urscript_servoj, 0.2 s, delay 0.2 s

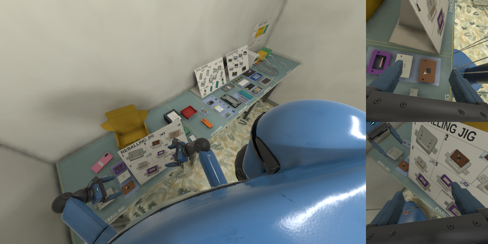R joints 4 -25 137 40 -86 125, 358 -88 1067, 39 62 -68, 85 -53 0, 94. L joints 31 -4 102 40 -109 79, 389 247 948, 12 -63 -76, -98 -19 0, 94. Torso joints 815. Base. Camera 96 -35 1732, 53 -28 -80, -47 -88 0
servoj([0.0635, -0.4278, 2.3858, 0.7052, -1.5074, 2.1841]) # right
rq_move(0) # right
servoj([0.5492, -0.0723, 1.7728, 0.6915, -1.9015, 1.3764]) # left
rq_move(0) # left
set_torso([0.815])
set_base([0.000, 0.000, 0.0000])

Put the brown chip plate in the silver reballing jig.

servoj([0.0621, -0.4266, 2.3849, 0.7043, -1.5072, 2.1854]) # right
servoj([0.4843, -0.1148, 1.6627, 0.6723, -1.7348, 1.3317]) # left
rq_move(71) # left
set_base([0.000, 0.000, -0.0002])
